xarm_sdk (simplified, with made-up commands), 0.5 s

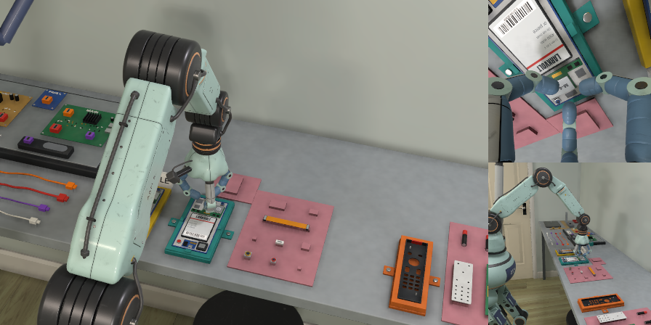R 493 160 886, 0 0 -100, 70 71 -1, 27, tips 0 -22 132, 18 10 131, -19 11 132. Base. Camera -501 -532 1989, 66 40 -63, 54 -84 4
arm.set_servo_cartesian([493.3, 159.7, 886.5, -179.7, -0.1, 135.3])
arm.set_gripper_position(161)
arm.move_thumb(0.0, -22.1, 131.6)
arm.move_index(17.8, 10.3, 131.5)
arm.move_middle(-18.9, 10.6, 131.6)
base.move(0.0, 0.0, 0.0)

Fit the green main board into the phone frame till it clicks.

arm.set_servo_cartesian([494.4, 159.7, 887.3, -180.1, 0.1, 135.3])
arm.set_gripper_position(178)
arm.move_thumb(0.0, -23.1, 133.3)
arm.move_index(20.2, 11.2, 131.9)
arm.move_middle(-20.2, 11.5, 133.1)
